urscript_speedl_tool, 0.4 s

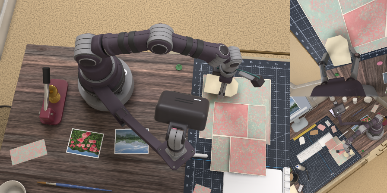R 145 992 376, 0 100 0, -22 0 -97, 59. Camera 1035, -8 94 33, 100 9 0

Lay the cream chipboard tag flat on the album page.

speedl(in_tool([0.018, -0.002, 0.057, 0.00, 0.01, -0.14]), a=5)
rq_move(99)
